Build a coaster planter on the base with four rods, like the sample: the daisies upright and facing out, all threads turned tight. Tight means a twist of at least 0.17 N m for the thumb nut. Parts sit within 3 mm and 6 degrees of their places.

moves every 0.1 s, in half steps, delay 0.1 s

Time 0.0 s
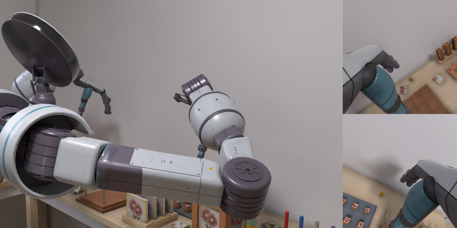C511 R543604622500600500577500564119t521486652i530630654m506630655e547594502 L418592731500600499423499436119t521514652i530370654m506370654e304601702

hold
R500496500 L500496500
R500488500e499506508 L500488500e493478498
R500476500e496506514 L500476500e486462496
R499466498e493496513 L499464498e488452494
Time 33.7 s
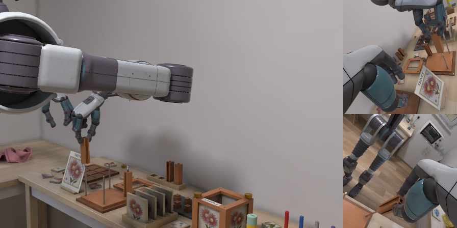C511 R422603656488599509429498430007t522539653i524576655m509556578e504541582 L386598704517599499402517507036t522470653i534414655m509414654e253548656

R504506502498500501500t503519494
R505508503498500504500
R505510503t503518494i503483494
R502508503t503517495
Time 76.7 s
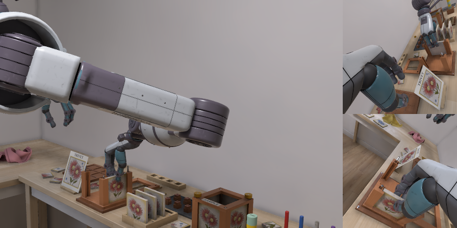C511 R453637646497600500428498569003t522547653i534570655m511570654e524560532 L386598704517599499402517507036t522470653i534414655m509414654e253548657

hold
R500500500t503518494i498491497m498491496
Rt499500500i500499500m500499500
Rt500499500i500501500m500501500
hold
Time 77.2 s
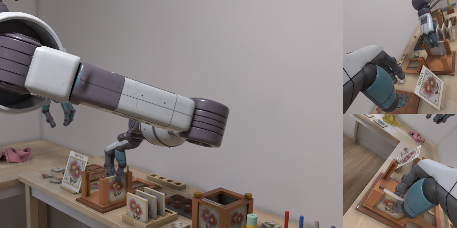C511 R453637646497600500428498569004t522546653i534571655m510570655e524560532 L386598704517599499402517507036t522470653i534414655m509414654e253548657

Rt500500499i500501499m500501499
Ri500501500m500501500
Rt500496500i500505500m500505500
Rt500495500i500506500m499506500
Ri500504500
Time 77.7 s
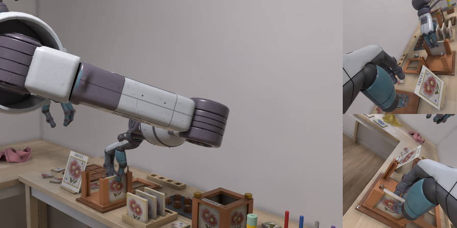C511 R453637646497600500428498569012t522542653i534574655m511574654e524560532 L386598704517599499402517507036t522470653i534414655m509414654e253548657

Ri500501500m499501500
R500488500
R500468500
R500442500500502500500
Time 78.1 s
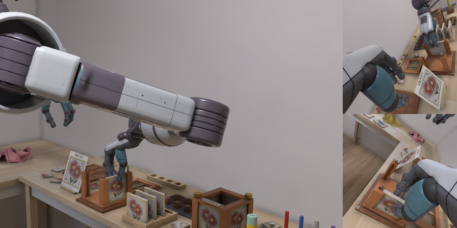C511 R453635646497600500428498569017t522539653i534577655m509577654e525560532 L386598704517599499402517507036t522470653i534414655m509414654e253548657

R500422500e514456499
R513428490500518500500
R530454474499546498500e513498439
R546482461499566498500e506532414
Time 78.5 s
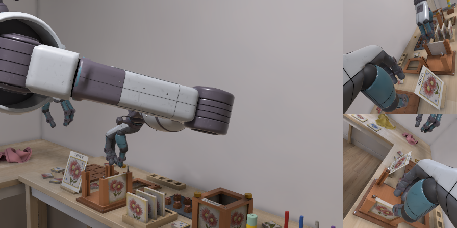C511 R455621645498600501435498576017t522539653i534577655m509577654e527552530 L386598704517599498402517507036t522470653i534414655m509414654e253548656

R552496456500576500500
R555498457502580499500
R554504455499582498500
R555504457499584498500
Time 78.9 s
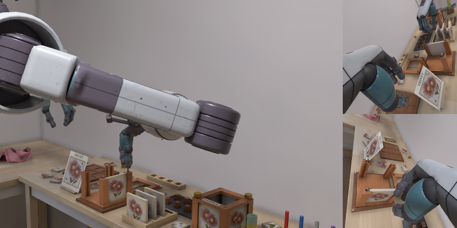C511 R466620636498600501486499599017t522539653i534577655m509577654e528559512 L386598704517599499402517507036t522470653i534414655m509414654e253548656

R557504455499586498500
R560510453498584497500e486534473
R563526450498576497500e487530474
R563542450498562497500e486530470
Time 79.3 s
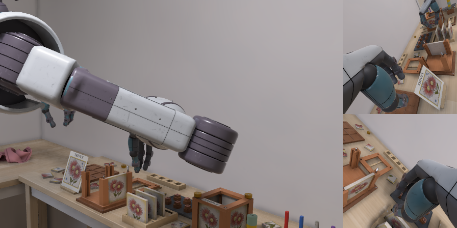C511 R478621626498600500546500589017t522539653i534577655m509577654e525567502 L386598704517599499402517507036t522470653i534414655m509414654e253548657

R554556455498544497500e487530464
R544558465498526497500e487524467
R525558477499514498500e490520477
R511552489
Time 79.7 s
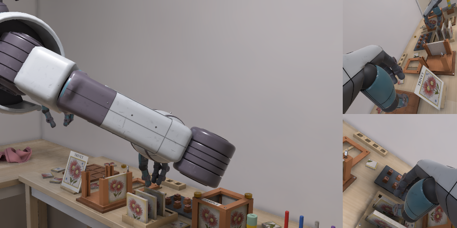C511 R489632618499600500569501573017t522539653i534577655m509577654e522573495 L386598704517599499402517507036t522470653i534414655m509414654e253548656

R505542496
R502530499
R500518500
hold
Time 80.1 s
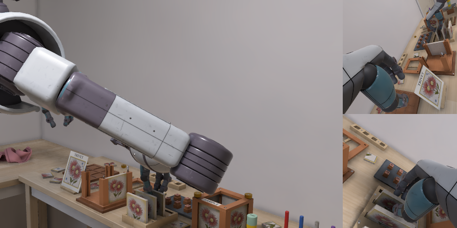C511 R490640617499600500570501572017t522539653i534577655m509577654e521576493 L386598704517599499402517507036t522470653i534414655m509414654e253548656

hold
Ri500499500
Rt500503500i500496500m500496500
Rt500504500i500495500m500495500
Ri500495500m500495500
Rt500503501i500494500m500495500
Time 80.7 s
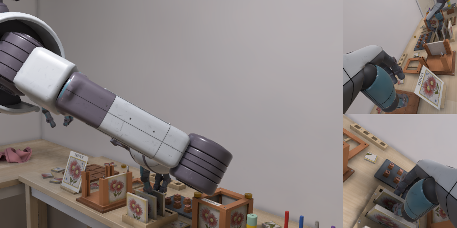C511 R490640617500600500570501572012t522541653i534574655m509574654e521577493 L386598704517599499402517507036t522470653i534414655m509414654e253548657

Rt499503501i500494500m500495500
Rt499499500i500496500m500495500
Rt500504499i499498499m499499499
Rt502518494i498492497m499494497
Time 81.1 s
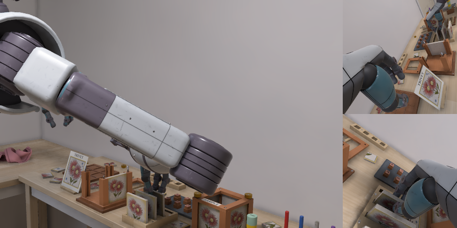C511 R490640617500600500570500572007t521542654i534569655m510569655e521577493 L386598704517599499402517507036t522470653i534414655m509414654e253548657

Rt504532487i497487494m498489493
Rt504536484i496483493m498485492
R500484500i496483492
R500460500i496482492m499484492
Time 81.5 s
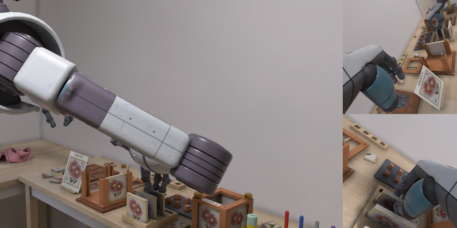C511 R490640617500600500570501572003t522545653i534569655m509569654e521577493 L386598704517599499402517507036t522470653i534414655m509414654e253548657

R500432500i497481492e513470507
R500410500e519460511
R498398501e521456514
R498398501e520456515
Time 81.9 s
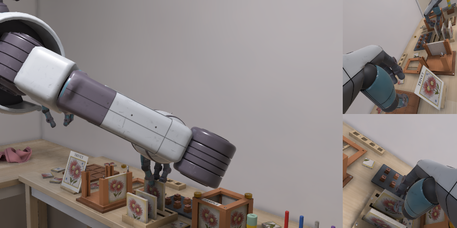C511 R490628617500600500570500572003t521545653i533569655m507569654e523571494 L386598704517599499402517507036t522470653i534414655m509414654e253548656

R492398503e519458524
R482398509e517460538
R459418522e512476564
R432440536e503492594
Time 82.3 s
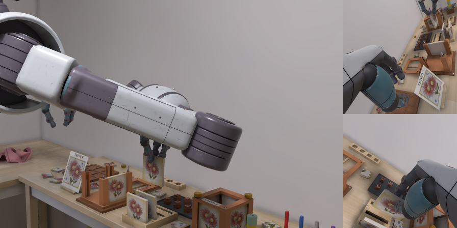C511 R488606617500600500570500572003t521545653i533569655m507569654e527563498 L386598704517599499402517507036t522470653i534414655m509414654e253548657

R410468548e492512616
R400486554e479520626
R397500553e471526628
R397502553e464524625
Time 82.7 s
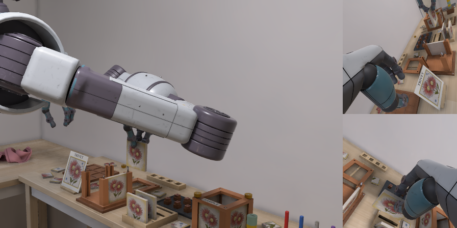C511 R471598626500600500570500572003t521545653i533569655m507569654e526564520 L386598704517599499402517507036t522470653i534414655m509414654e253548657

R396504552e457522623
R397502553e460490623
R398504552e469446626
R403502551e471416625
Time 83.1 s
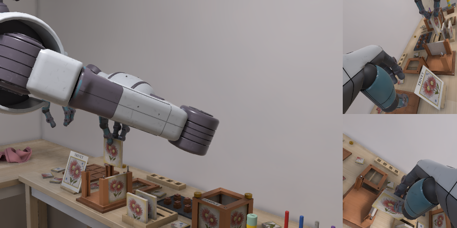C511 R449599638500600500570501572003t521545653i533569655m507569654e517567547 L386598704517599499402517507036t522470653i534414655m509414654e253548657

R424516537e476426593
R458530521e487448551
R485528507e496474518
Re500490503
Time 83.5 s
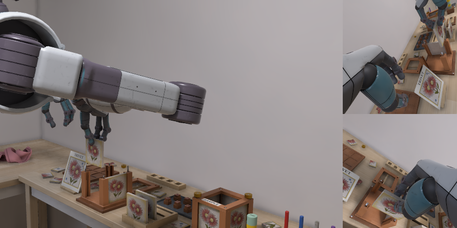C511 R433603646500600499570500572003t521545653i533569655m507569654e512552567 L386598704517599498402517507036t522470653i534414655m509414654e253548657

R503500498
hold
hold
R497506502498500497500
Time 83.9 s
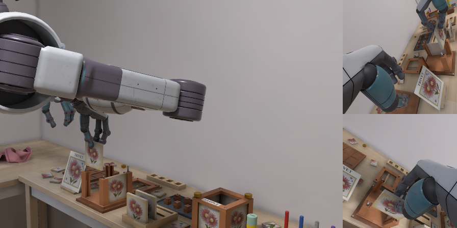C511 R433604646500600500570500572003t521545653i533569655m507569654e512551567 L386598704517599499402517507036t522470653i534414655m509414654e253548657

R495516504497502492500
R495522507498502491500
R497522505498500491500
R500520503
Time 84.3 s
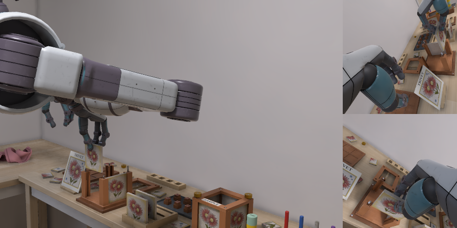C511 R432607647504600498570499571003t521545653i533569655m507569654e510552570 L386598704517599499402517507036t522470653i534414655m509414654e253548657

R498516501500500497500t504533486m500483491
R498512501
R498508501
R498508501
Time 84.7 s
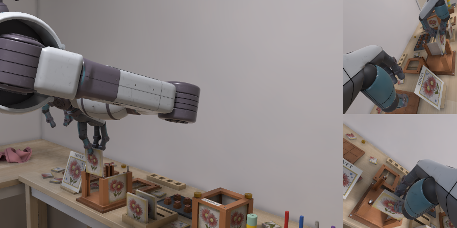C511 R432611647506600498570497571003t521545653i533568655m506569654e509554571 L386598704517599499402517507036t522470653i534414655m509414654e253548657

R498508501e500498503
R500508500501500502500
R503504498502500503500
R505504493504500505500
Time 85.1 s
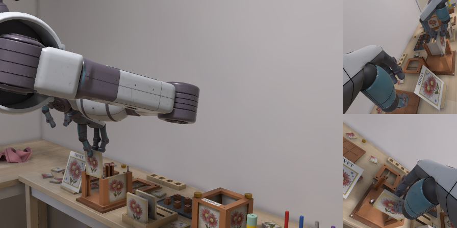C511 R432613648506600498570497571003t521545653i533568655m506568654e509554571 L386598704517599499402517507036t522470653i534414655m509414654e253548656

R507506492505500506500i496480491
R508508494504500505500
hold
hold
